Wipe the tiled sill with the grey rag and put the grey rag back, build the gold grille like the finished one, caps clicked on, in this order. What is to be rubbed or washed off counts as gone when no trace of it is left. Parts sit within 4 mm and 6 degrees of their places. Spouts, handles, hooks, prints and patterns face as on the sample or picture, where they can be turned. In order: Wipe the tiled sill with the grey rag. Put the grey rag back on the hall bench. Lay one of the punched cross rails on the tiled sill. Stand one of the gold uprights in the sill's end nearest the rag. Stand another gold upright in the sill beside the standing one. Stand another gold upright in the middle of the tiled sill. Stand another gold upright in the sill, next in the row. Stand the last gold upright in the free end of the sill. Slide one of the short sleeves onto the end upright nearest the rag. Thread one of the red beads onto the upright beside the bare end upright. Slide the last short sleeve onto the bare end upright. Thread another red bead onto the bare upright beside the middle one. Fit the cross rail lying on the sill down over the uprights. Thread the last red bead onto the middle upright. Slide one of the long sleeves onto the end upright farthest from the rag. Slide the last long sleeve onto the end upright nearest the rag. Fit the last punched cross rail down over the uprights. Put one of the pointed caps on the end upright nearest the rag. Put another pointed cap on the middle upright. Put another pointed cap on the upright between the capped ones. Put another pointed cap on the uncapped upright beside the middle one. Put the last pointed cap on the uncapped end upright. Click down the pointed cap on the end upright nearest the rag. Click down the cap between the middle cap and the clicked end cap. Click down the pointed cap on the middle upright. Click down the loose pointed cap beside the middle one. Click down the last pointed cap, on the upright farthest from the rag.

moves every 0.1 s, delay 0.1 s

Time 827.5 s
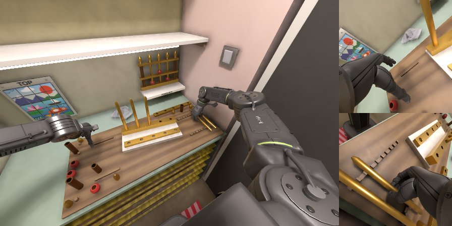C542 R550637392534592519419539456011t513527604i520551605m506551605r492534552l483533547e570561329 L406608330500600500547500412081t513511603i520411604m505410605r492466556l482467550e385536246

R496469496499502501500
R491456492498505503500m499494497r500501498l500501498e512476497
R481445487496508505500
R473441482494511506500
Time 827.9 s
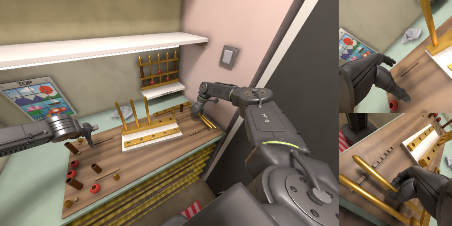C542 R548627391533593517417537458011t513526604i519551605m505550605r492534549l482533544e573557328 L406609330500600500547500412081t513511603i520411604m505410605r492466556l482467550e385536246

R464441479491514508500e507475496
R458444478489516509500t500511497r500501499l500501499e501477499
R456450479487517510500e495480502
R456456480485518510500
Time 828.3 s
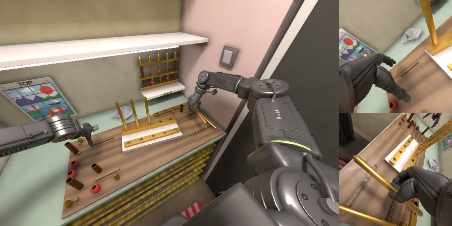C542 R539612385528596506410528467011t513526604i519551605m505550605r492535548l482534544e576549327 L406609330500600500547500412081t513511603i520411604m505410605r492466556l482467550e385536246

R458462483484518510500
R461467486483517510500
R464473488483517510500
R466477490483517510500
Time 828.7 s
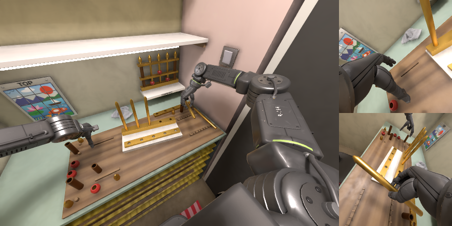C542 R525599379517598486403514481011t513526604i519551605m505550605r492535548l482535543e574545328 L406609330500600500547500412081t513511603i520411604m505410605r492466556l482467550e385536246

R467481492482516510500e485500505
R469483494482516510500
R471486495482516510500
R472488496482515510500
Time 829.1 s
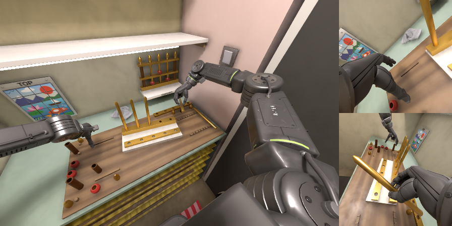C542 R513592376500593463400500500011t513526604i519551605m505550605r492535548l482535543e571545329 L406609330500600500547500412081t513511603i520411604m505410605r492466556l482467550e385536246

R474491497481515510500
R475493498481515510500
R476495499481515510500
R477497499481515510500e492522503 Le501501502
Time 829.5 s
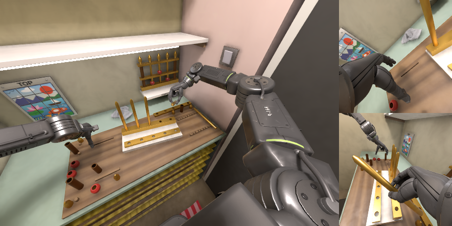C542 R505589375485584448401492515011t513526604i519551605m505550605r492535548l482535543e567547331 L406609330500600500547500412081t513511603i520411604m505410605r492466556l482467550e385536246

R478499500481514510500e493527501
R480500500481514510500e494530502
R481502501481514510500e494530501
R482504502481514510500e495530498
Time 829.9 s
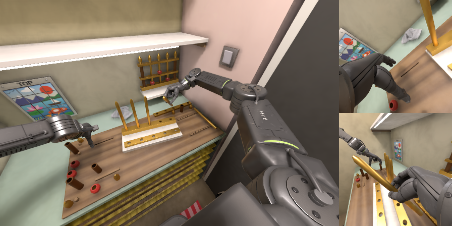C542 R497588375468569435406487533011t513526604i519550605m505550605r492535548l482535543e566554331 L406609330500600500547500412081t513511603i520411604m505410605r492466556l482467550e385536246

R483505502480514510500e496531496
R485507502480514510500e497532495
R486509502480514510500e498533493
R487511502480514510500e498532493
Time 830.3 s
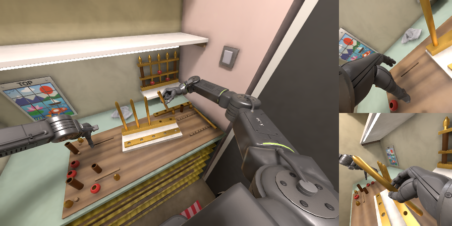C542 R490589376449547428415487551011t513526604i519550605m505550605r492535548l482535543e565564330 L406609330500600500547500412081t513511603i520411604m505410605r492466556l482467550e385536246

R489513502481514510500e499534491
R491514501481514510500e501534489
R494515501481514510500e502534488
R496515500481513510500t500512496i500496499m500495498r500501499e503531486
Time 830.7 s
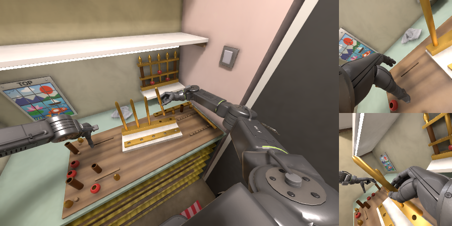C542 R486593377434525429425491566011t513526604i519550605m505550605r492535548l482535543e566574328 L406609330500600500547500412081t513511603i520411604m505410605r492466556l482467550e385536246

R497513500483512509500e502529487
R498511499486510508500e501525488
R499508499489508506500e500520490
R499506498493505504500e498515493
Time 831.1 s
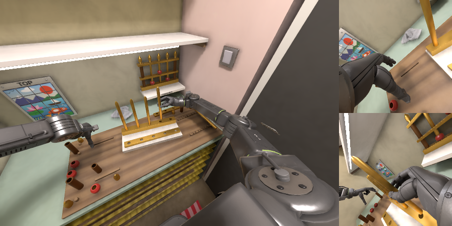C542 R485597378424506435435498576011t512527604i520551605m505551605r492536547l482535543e567584323 L406609330500600500547500412081t513511603i520411604m505410605r492466556l482467550e385536246

R500503498496503502500
hold
hold
hold
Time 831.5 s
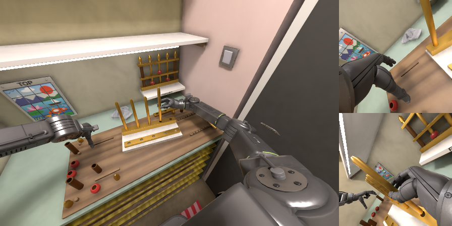C542 R484598378422500438438500578011t512527604i520551605m505551605r492536547l482535543e567587321 L406609330500600500547500412081t513511603i520411604m505410605r492466556l482467550e385536246

hold
R499502498
R499505497
R499507497e493508498
R499507497e492509498
R499506498e492509498
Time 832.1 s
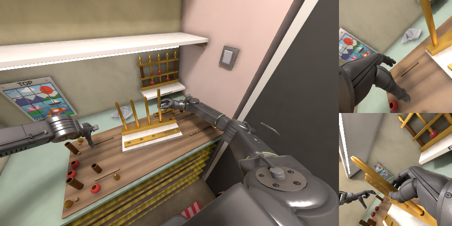C542 R484599377422501438438500578011t512527604i520551605m505551605r492536547l482535543e567588321 L406609330500600500547500412081t513511603i520411604m505410605r492466556l482467550e385536246

R500505498e493507498
hold
hold
R500500498
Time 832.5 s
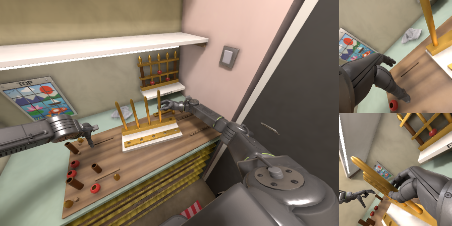C542 R484601377422500438438500578011t512527604i520551605m505551605r492536547l482535543e566591320 L406609330500600500547500412081t513511603i520411604m505410605r492466556l482467550e385536246

hold
Rt502511496i499495498m500494497
hold
R500500499
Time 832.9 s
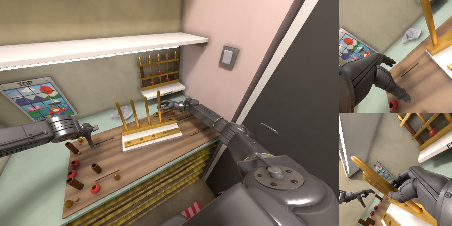C542 R484602377422500438438500578011t512527604i520551605m505551605r492536547l482535543e565591320 L406609330500600500547500412081t513511603i520411604m505410605r492466556l482467550e385536246

R500503499
R499506499
R499511499499500499500e488508499
R499515499e486511498
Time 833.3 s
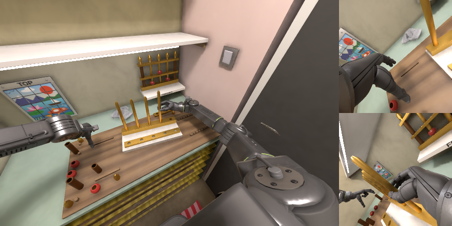C542 R484603377422500438438500578011t513527603i520551605m506551605r492536547l482535543e565592320 L406609330500600500547500412081t513511603i520411604m505410605r492466556l482467550e385536246

R499514499e485511497
R500511499t501508498i499497499m499495498
R500507499t500503500i500499500m500498500
Rt500499500i500501500m500501500
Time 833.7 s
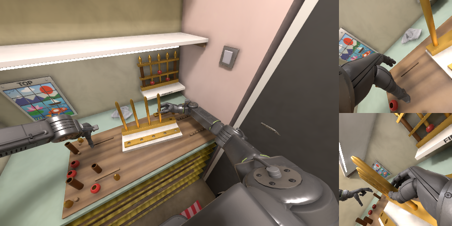C542 R484607377422500438438501578012t513526604i520551605m505551605r492536547l482535543e561595319 L406609330500600500547500412081t513511603i520411604m505410605r492466556l482467550e385536246

Rt500499500i500501500m500501500
R500499498t500499500i500502500m500502500
Rt500498500i500503500m500503500
Rt500497500i500504500m500504500
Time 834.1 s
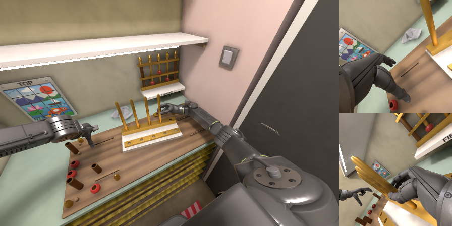C542 R484608378422500438438501578016t513524604i520553605m505553605r492536547l482535543e560595319 L406609330500600500547500412081t513511603i520411604m505410605r492466556l482467550e385536246

Ri500504500m500505500r500499502l500500501
Rt500498500i500503500r500499503l500499503
Rt500498500i500502500r500498506l501498504
R501499499l501499504
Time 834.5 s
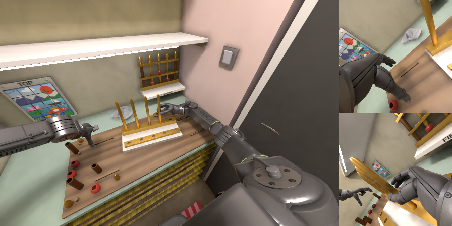C542 R484608377422501438438501578023t513522604i520557605m506558605r492535549l482534545e561595319 L406609330500600500547500412081t513511603i520411604m505410605r492466556l482467550e385536246

R505498502i500501500r500500503l500500503
R510498507t500498500i500502500m500501500r500500502l500500502
R518500514499502497500
R523502520498505493500m500501500r500500502l500500501
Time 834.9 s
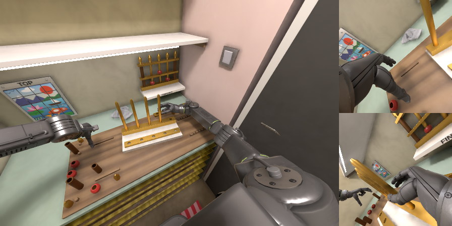C542 R485608379422501438438501578026t512520604i520559605m506558605r492534554l482533548e560595319 L406609330500600500547500412081t513511603i520411604m505410605r492466556l482467550e385536246

R523505523497509488500r500500501l500500501
R520507524496512484500
R517507526496514481500
R513507527496515480500
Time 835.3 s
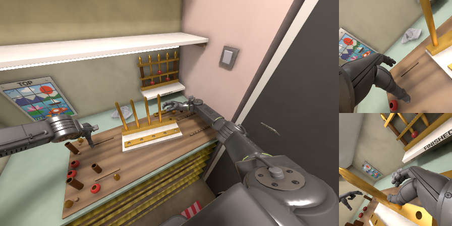C542 R492610387417509445446512584028t512519604i520560605m506559605r492534555l482533550e562591321 L406609330500600500547500412081t513511603i520411604m505410605r492466556l482467550e385536246

R511506529496516479500
R510504530496516480500
R510502531496516480500
R511501532496516480500
